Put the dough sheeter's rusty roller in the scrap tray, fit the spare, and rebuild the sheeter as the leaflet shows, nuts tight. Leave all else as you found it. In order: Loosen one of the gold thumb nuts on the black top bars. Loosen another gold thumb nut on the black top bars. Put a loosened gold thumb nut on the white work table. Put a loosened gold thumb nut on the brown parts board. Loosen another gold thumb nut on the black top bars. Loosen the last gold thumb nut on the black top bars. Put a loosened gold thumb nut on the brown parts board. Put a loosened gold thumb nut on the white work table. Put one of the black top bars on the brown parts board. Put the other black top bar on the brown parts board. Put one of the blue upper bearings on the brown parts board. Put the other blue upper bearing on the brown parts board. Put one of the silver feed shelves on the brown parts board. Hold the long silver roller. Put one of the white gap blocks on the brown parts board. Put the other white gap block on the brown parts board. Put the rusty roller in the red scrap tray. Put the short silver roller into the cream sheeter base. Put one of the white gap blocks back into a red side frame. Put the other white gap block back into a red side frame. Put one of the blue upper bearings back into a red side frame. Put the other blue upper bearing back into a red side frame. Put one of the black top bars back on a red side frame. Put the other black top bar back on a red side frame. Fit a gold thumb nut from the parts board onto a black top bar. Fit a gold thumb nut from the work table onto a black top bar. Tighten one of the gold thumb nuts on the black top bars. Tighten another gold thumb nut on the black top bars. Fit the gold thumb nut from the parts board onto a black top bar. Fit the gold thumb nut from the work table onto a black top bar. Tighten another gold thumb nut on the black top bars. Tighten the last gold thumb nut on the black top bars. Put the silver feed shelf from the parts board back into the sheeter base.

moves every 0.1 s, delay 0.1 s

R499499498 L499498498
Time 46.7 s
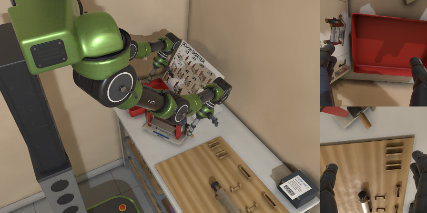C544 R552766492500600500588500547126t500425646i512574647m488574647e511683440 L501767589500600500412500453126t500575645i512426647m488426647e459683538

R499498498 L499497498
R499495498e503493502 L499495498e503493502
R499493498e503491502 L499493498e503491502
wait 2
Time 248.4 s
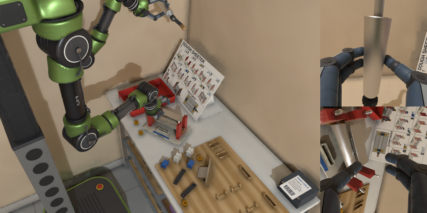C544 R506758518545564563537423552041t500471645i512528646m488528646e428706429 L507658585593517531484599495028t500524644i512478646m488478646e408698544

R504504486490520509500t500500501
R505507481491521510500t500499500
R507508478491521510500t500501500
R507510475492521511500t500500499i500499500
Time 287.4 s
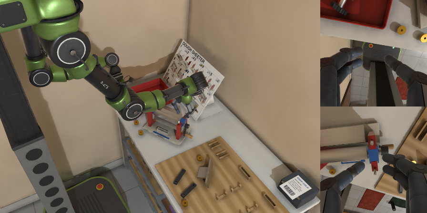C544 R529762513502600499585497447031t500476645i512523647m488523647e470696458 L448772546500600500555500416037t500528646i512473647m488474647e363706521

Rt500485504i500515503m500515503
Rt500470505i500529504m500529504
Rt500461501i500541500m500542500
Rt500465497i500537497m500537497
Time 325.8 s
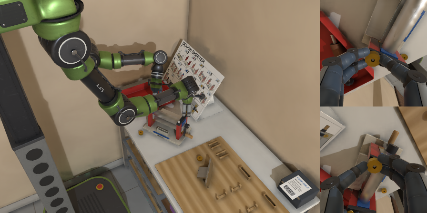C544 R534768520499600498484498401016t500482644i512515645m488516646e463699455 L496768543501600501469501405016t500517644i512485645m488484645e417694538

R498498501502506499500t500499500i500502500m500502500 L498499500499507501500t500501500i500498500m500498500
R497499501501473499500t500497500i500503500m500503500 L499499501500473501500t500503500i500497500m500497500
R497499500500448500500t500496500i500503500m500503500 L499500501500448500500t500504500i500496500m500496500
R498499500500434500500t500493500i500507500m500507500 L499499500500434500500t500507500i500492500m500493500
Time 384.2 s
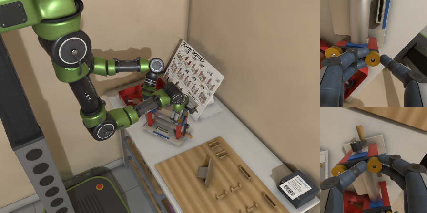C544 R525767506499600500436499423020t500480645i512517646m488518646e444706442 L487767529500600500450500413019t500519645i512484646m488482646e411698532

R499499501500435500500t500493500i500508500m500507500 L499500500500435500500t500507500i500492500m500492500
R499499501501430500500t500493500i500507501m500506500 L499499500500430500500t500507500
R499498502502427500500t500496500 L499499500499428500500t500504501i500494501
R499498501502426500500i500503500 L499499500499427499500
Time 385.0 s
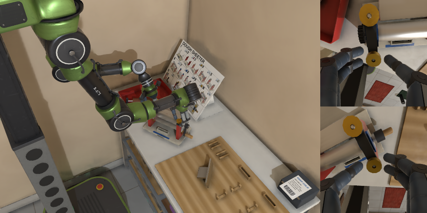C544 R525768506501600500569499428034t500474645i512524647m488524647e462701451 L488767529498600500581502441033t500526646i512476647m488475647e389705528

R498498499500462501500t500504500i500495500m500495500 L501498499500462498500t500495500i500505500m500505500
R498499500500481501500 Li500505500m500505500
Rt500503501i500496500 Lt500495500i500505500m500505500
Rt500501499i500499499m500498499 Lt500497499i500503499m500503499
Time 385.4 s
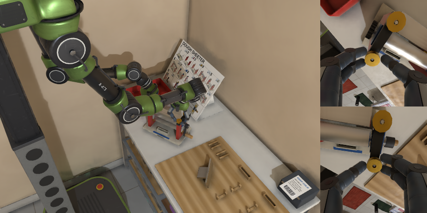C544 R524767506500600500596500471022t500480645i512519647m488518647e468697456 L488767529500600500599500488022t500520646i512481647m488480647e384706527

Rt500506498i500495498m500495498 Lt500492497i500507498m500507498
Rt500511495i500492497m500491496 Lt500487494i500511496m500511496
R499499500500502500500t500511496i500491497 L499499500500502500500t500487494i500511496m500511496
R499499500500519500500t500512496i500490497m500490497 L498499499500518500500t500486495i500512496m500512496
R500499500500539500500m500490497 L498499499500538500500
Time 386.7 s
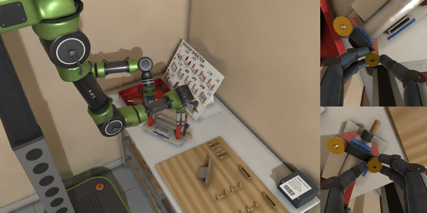C544 R525768506499600499496498400017t500482644i512516646m488516646e451704445 L488767529501600501515501401017t500518645i512484646m488484646e400702531

R499499500501557498500t500506498i500496499m500495499 L498499500499558501500t500493497i500505498m500505498
Rt500501500i500499500m500501500 L498499501499536501500t500501500i500500501m500501500
R499499500500505498500t500498500i500501500m500501500 L499499501500506501500t500502500i500498500m500499500
R499499500500475499500t500497500i500502500m500502500 L499499500500475501500t500502500i500497500m500497500
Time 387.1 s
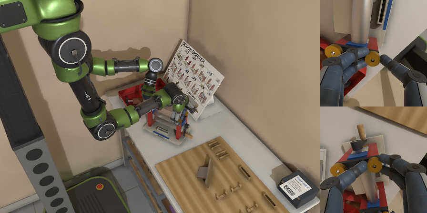C544 R525767506499600500436499423018t500482644i512517646m488516646e444706442 L487767528501600500451500413019t500519645i512483647m488483646e411698532

R498499500500452500500t500496500i500503500m500503500 L500500500500451501500t500503500i500496500m500496500
R498499500500437500500t500493500i500508500m500509500 L499500500500437500500t500507500i500492500m500492500
R499499501501430500500 L499499500500431500500i500493500
R499499501501427500500t500496501 L499499500500428500500
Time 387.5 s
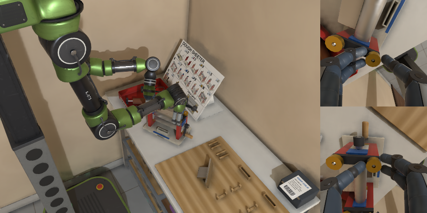C544 R525768506499600499469498405027t500477645i512521646m488520647e447705443 L488767529500600501487501401027t500523645i512479647m488479646e405701532

R499498501501427500500 L499499500499427499500
R499498501501427500500 L499499500500427499500
R499498500501427501500t500506500i500494500m500493500 L499499500500428498500t500493500i500505500m500507500
R499498500501429501500t500502500i500499500m500499500 L499499500500430498500t500489500m500510500
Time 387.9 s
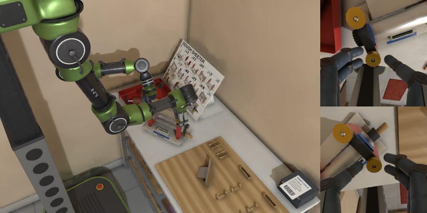C544 R525768506501600499547498412036t500473646i512526646m488526647e457702448 L488768529499600501563501422036t500528645i512474647m488474646e392704529

R498498499500436502500t500506498i500496499m500495499 L500498499500436498500i500505500m500505500
R498498500500456502500t500505500i500496500m500495500 L501498499500456498500t500498500i500505500m500505500
Rm500496500 Lt500502500i500505500m500503500
R499499500499492500500t500503501i500497501m500496501 L499499499500492499500t500496499i500502499m500503499
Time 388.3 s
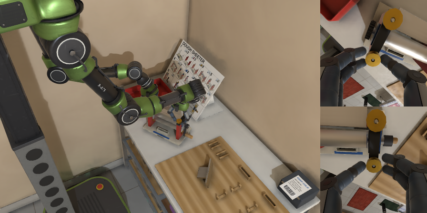C544 R525767506500600500593500464026t500479645i512522646m488521646e467698455 L488767529499600500598501481022t500519646i512480647m488481647e385706527

R499500500499504500500t500503500i500496500m500496500 L499499499500504499500t500490497i500505498m500507498
R499500500500523500500i500499499m500498499 L499500499500523500500t500485495i500508497m500511496
R499500500500543500500t500507497i500496498m500495498 L499500499500543500500t500489496i500507498m500509497
R499500500500559500500t500510496i500494498m500493497 L498500499500559500500t500490496i500505498
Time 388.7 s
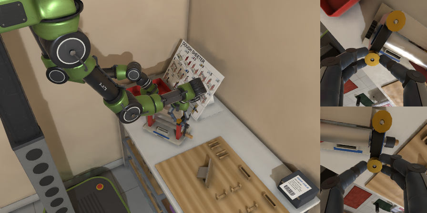C544 R524767506500600500594500465020t500481646i512518646m488519647e468697455 L488767529500600500598500481017t500517645i512483646m488482647e384706527

R500499500500567499500t500511496m500493498 L498499499500568499500t500489496i500506498m500509497
R500498500500571499500t500511496i500494498m500492497 L498499500499572499500t500487495i500507498m500510497
R500498500501573499500t500512495i500493498m500492497 L498499500499573499500i500507497m500510496
R500499500501573500500t500513495m500492497 L498499500499573500500
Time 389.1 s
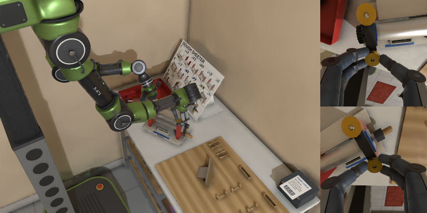C544 R525768506500600499550499414017t500482645i512516645m488517646e459702449 L488767529500600501565501424016t500517645i512484646m488483646e391705529

R500499499501573499500 L498499500499573500500t500486494
R500499499501571499500i500493497 L498499501499572501500
R499498499501569498500t500511496i500494498m500493498 L499499501499569501500t500488495i500506498m500508497
R499498500501552498500t500505498i500497499m500497499 L499498501499553501500t500494498i500502499m500504499
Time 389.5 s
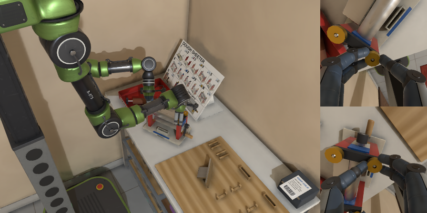C544 R525768506499600498472498404016t500483644i512516645m488516646e448705444 L487768528501600501490501400016t500517645i512485645m488484646e404701531

R499498500t500499500i500501500m500501500 Lt500500501i500499500m500499500
R499499500501499499500t500498500i500502500m500502500 L499498500499499501500t500501500i500498500m500498500
R499499500500470499500t500497500i500503500m500503500 L499499500500470501500t500502500i500497500m500497500
R498499500500448499500t500497500i500504500m500504500 L500499500500448500500t500503499i500496500m500496500
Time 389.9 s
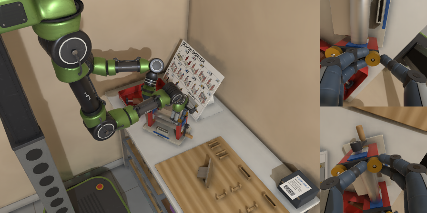C544 R525768506499600500436499423020t500481645i512517645m488518646e444706442 L487767529500600500450500413019t500519645i512483645m488482646e411698532

R499499500500435499500t500493500i500507500m500507500 L499500500500436500500t500508500i500493501m500493500
R499499501501430500500t500493501i500507501 L499499500500430500500t500508500i500493501
R499498501501427500500m500505501 L499499500499428500500m500495500
R499498501501426501500i500503501 L499499499499427499500t500502500
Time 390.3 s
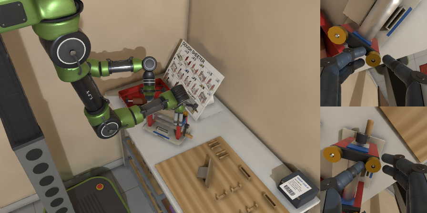C544 R525768506500600498493498400032t500474645i512523646m488524646e449705444 L488768529500600501511501401032t500526645i512477646m488476646e401702531

R499498501501426501500 L499499499500427499500i500498500
R499498500501428501500t500509500i500492500m500492500 L499499500500428499500t500492500i500508500m500508500
R499498500501430501500t500503500i500499500m500498500 L500499500500430498500t500499500i500501500m500501500
R498498500500440501500t500502500i500499500m500498500 L500499500500440498500t500499500
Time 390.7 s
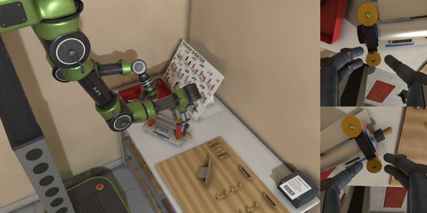C544 R525768506501600499567499426034t500474646i512524647m488525647e461701450 L488768529498600500579502439034t500527645i512476646m488475646e389705528

R498498500500460501500t500506500i500495500m500495500 L500498499500461497500t500496500i500504500m500504500
Rt500506500i500495500 L500498498t500496500i500504500m500504500
R499499500499494501500t500506500i500495500 L499499499501494499500t500496500
R499499499499507500500t500503499i500499500 L499500499501507500500t500496500i500504500m500504500
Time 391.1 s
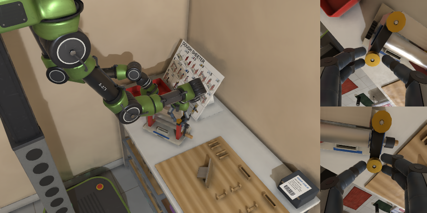C544 R524767506500600501595500470022t500480646i512519647m488519647e468697456 L488767529500600500599500487025t500522645i512480646m488479646e384706527

R500499499499528500500t500508497i500496499m500495498 L499500499500527501500t500496500m500504500
R500500499500547500500t500513494i500492497m500490496 L499500499500546501500t500497499m500502499
R500500500500561500500t500513494i500491496m500490496 L499499499500561500500t500492497i500506498m500505498
R500499500501568500500t500514494i500491497m500489496 L499499499499568499500t500486494i500510496m500508497
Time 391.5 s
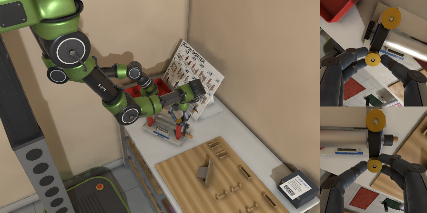C544 R524768506500600499587499450018t500482645i512517646m488518646e466698454 L488768529499600501594501466020t500520645i512482646m488483646e385706527

R500499500501572500500t500515494m500488496 L499499499499572499500
R500498500501573499500 L499499499498573499500t500486495m500509498
R500498500501574499500 L499498499498574500500
R500499499501573499500 L498498500499573500500
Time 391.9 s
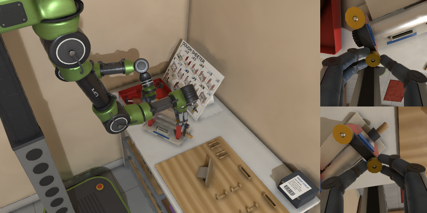C544 R525768506500600499528499404017t500482645i512515646m488517646e455703447 L488768529500600501545501410016t500518644i512485645m488484645e394704530

R500499499501571499500 L498498500499571501500m500509497
R499498500501567498500t500512496i500494498m500491497 L498498500499567501500t500489496i500506498m500507497
R499498500501549498500t500505499i500498499m500497499 L498498500499548501500t500496498i500502499m500502499
R499498500502525498500t500499500i500501500m500501500 L499498500499525501500t500501500i500499500m500499500
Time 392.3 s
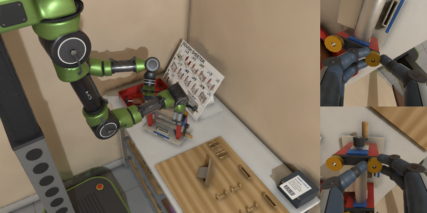C544 R525768506498600498452498412017t500482645i512515646m488517646e446705443 L487768529501600500468501405016t500518644i512485645m488484646e408700532

R499499500501493499500t500498500i500502500m500502500 L499498500500492501500t500502500i500498500m500498500
R498499500500465499500t500497500i500503500m500503500 L499498500501465501500t500503500i500497500m500497500
R498499500500445500500t500496500i500504500m500504500 L499499500501445500500t500504500i500496500m500496500
R498499501501434500500t500493500i500508500m500507500 L499500500500434500500t500507500i500492500m500492500
